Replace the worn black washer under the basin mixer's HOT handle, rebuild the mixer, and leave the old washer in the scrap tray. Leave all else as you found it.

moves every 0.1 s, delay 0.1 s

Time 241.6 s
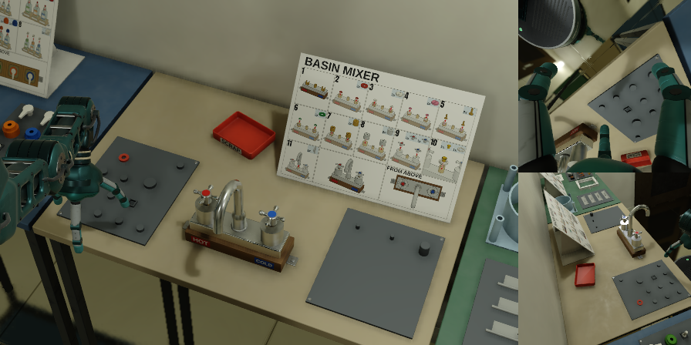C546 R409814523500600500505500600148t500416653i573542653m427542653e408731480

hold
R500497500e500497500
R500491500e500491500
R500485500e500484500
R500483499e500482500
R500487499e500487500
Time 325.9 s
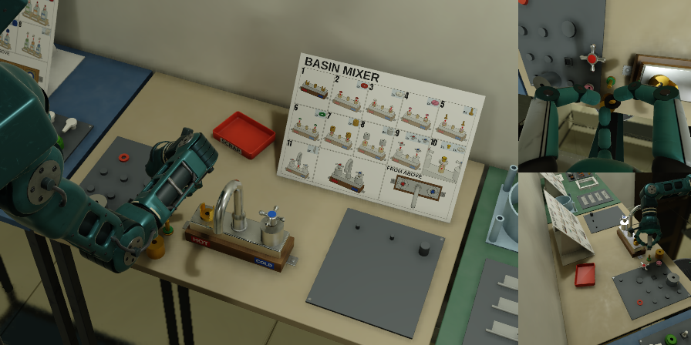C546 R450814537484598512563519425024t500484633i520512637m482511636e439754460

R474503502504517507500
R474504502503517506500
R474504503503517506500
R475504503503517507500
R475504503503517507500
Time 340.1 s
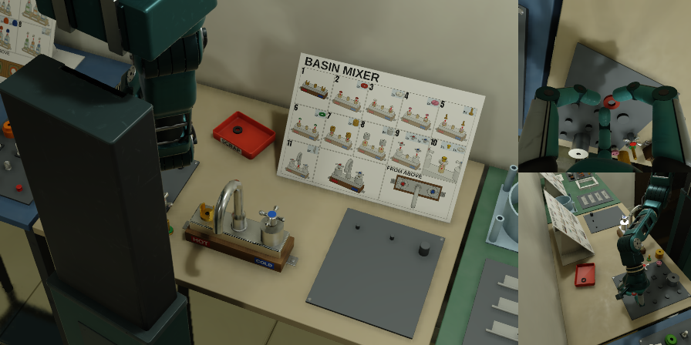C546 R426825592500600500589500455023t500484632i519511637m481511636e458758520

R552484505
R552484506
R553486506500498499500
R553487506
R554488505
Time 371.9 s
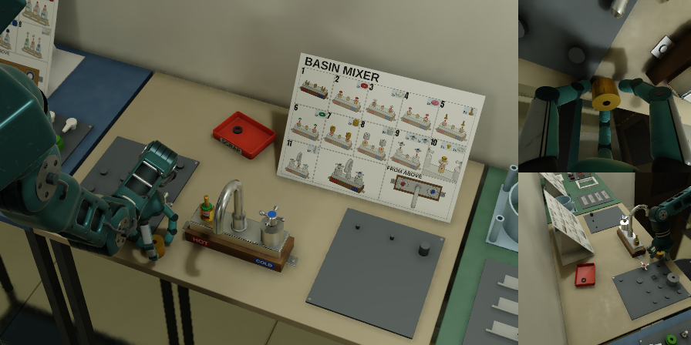C546 R444833519515596478590477464047t500469652i528516652m472516652e433752466

Rt500506497i491495496m509495496
Rt500512495i485491493m515491493
R500499500t500514495i483490492m517490492
R500494501t500515495i482489492m517490492
R500487500t500514494
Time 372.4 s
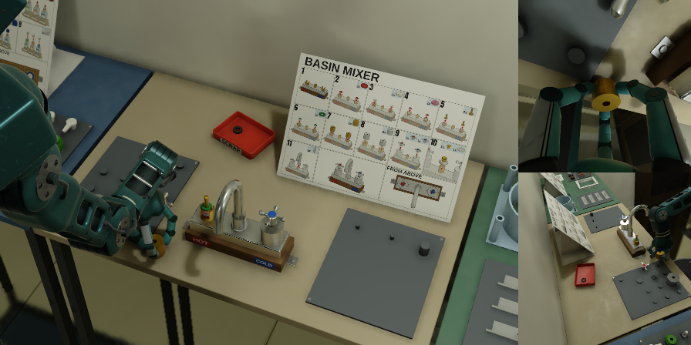C546 R444833519516596478590477464037t500473651i524514651m477513651e433752466

R502477501
R506470502500499500500
R513463507
R520460510
R526460513499499500500
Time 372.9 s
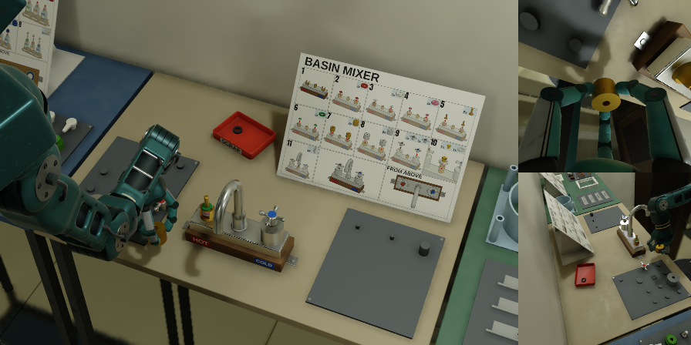C546 R446821521516596478591477465036t500474651i524514651m477513651e433753465

R530463514
R533466516500499499500
R534469516500499499500
R532475515
R529482514500499500500i482489491
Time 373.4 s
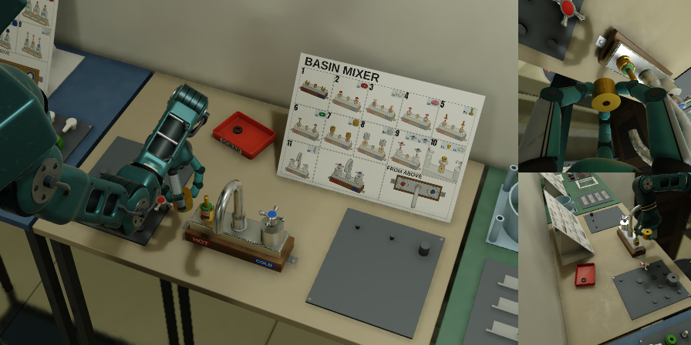C546 R462802528517596478591477466036t500474651i524514651m477513651e442745474

R521492511
R514500507
R507505503i482488491
R502507501i483488491
R500505500i483488491
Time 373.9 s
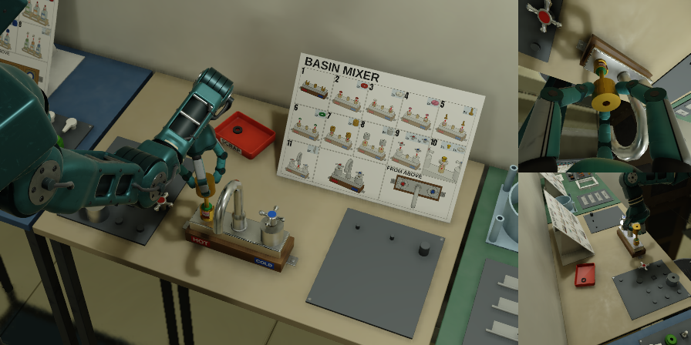C546 R472799533517596478592477467036t500474651i524514651m477513651e449738481

Ri483488491
Ri483488491
Ri483488491
Ri483488491
Ri483488491
Ri483488491
Ri483488491
R499500500500499500500i483488491
R499503499501494502500i483488491
R500506498502488503500i483488491
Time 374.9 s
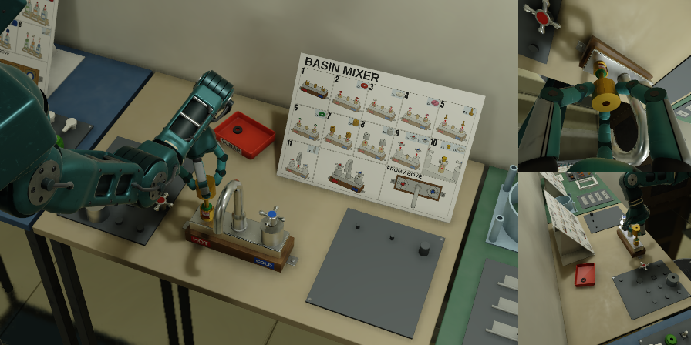C546 R472800533517596479592477468036t500474651i523514651m477513651e449738481

R500508498502484503500i483488491
R499509499501482503500i483487491
R500509499501482502500i483487491
R500509500500482500500i483487491
R499510499500482500500i483487491
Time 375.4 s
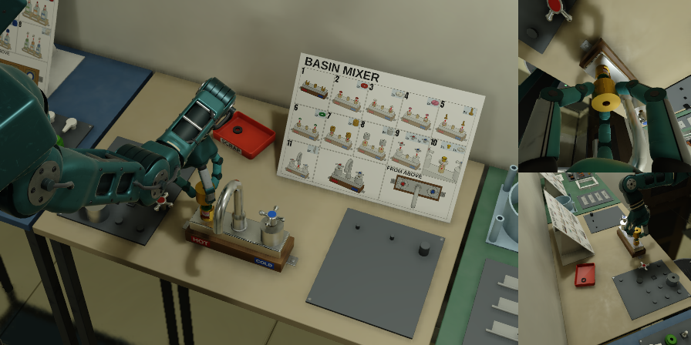C546 R472804533517598486598482493036t500474651i523514651m477513651e449737482

R499509499500482500500i483487491
R500509499500483500500i483487491
R500508500500484500500i483487491
R500508500500485500500i483487491
R500508499500485500500i483487491
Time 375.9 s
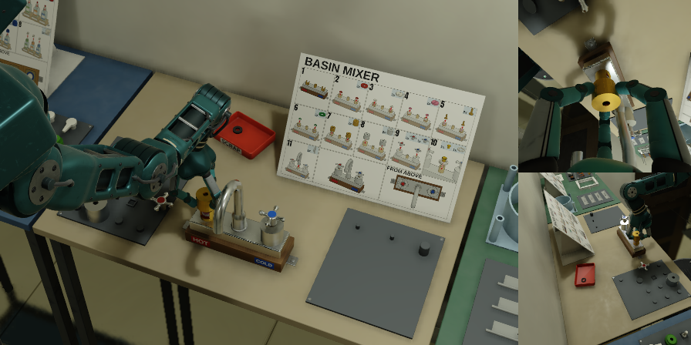C546 R472810533521598492595482525036t500474651i523514651m477513651e449735484

R500508499500485500500i483487491m516490492
R500508499500485500500i483487491m516490492
R500508500500485500500i483487491m516490492
R500508500500486500500i483487491m515490493
R500506500500488500500i484486491m515490493
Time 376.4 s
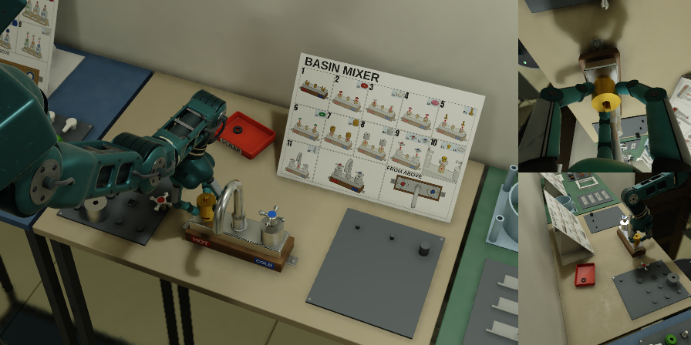C546 R472814532522598498585482550036t500474651i523514651m477513651e448733486

R499504500500491500500i484486491m515490493
Ri484486491m515490493
R499500500i484486491m516489492
Ri484486491m516489492
Ri484486491m516489492
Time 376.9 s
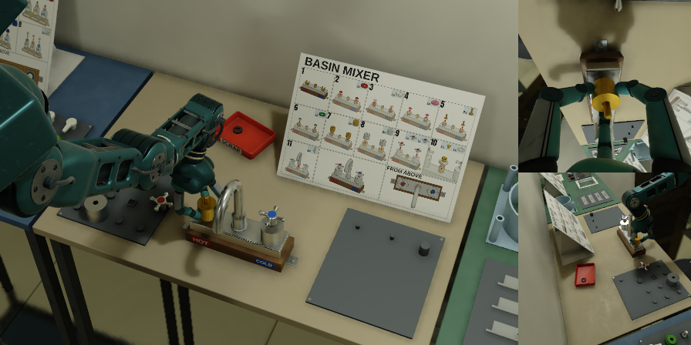C546 R472816532522598501578482561036t500474651i523513651m477513651e448733487

Ri484486491m516489492
Ri484486491m516489492
R499500500500502500500i484486491m516489492
R499500501500511500500i484486491m516489492
R499500501500523500500i484486491m516489492
R499500502500537500500i484486491m516489492
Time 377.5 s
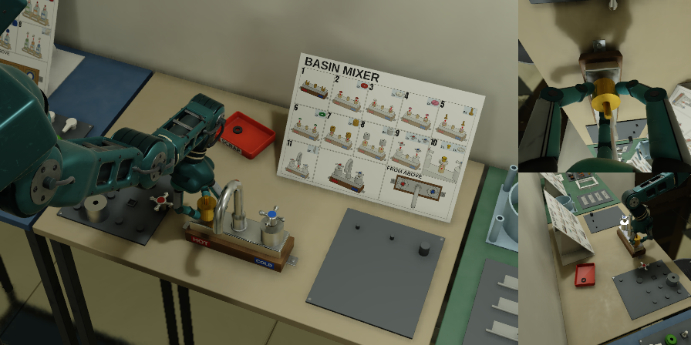C546 R472817532522597499584482552036t500474651i523513651m477513651e448732487

R500500502500546500500i484486491m516489492
R500500502500550500500i484486491m516489492
R500500502500551500500i484486491m516489492
R501500502500551500500i484486491m516489492
R501500502501551500500i484486491m516489492
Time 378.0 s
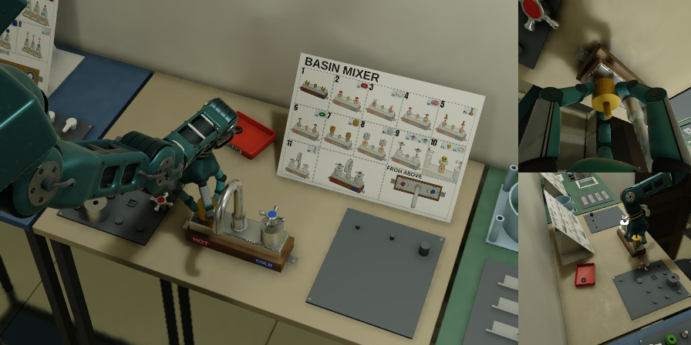C546 R472817533514597482594481472036t500474651i523513651m477513651e452733485

R501500501501551500500i484486491m515489492
R501500501500550500500i484486491m515489492
R501500501500543500500i484485491m515489492
R500500501500533499500i484485491m515489492
R500500501500519499500i484485491m515489492
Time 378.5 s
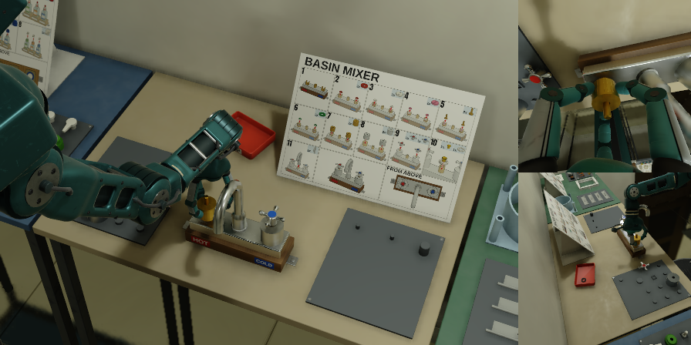C546 R472817533495597478541482410036t500474651i523513651m477513651e450741476

Ri484485491m515489492
Ri484485491m515489493
Ri484485491m515489493
Rt500511496i488489494m512492495
R500499501497498500500t500504499i496496499m504497499
R500498502494495500500t500499500i501500500m499500500
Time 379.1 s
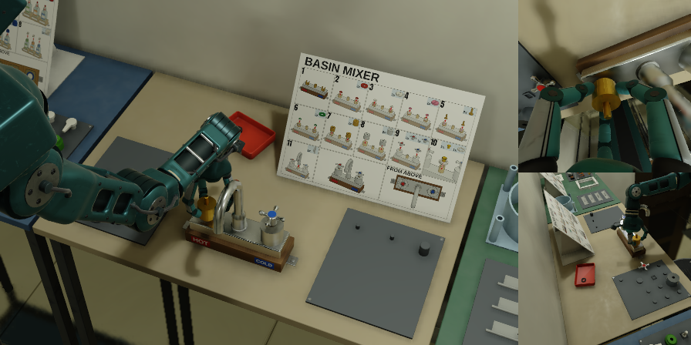C546 R472817533493597479530482406037t500474651i524514651m477513651e449743473

R499498502495487500500t500499500
R499498501498478500500t500498499i501501499m499501499
R498499499500465500500t500497500m499500499
R498499499500453500500t500498500i501500500
R498500498500447500500
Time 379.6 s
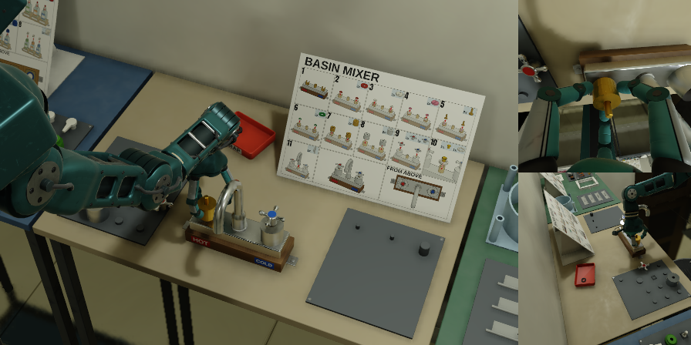C546 R472816533504596473564477427043t500471651i526515651m474515652e450738480

R498500499500446500500
R498500499500445500500
R498500498499444500500
R499499497499445500500
R499499497500445500500
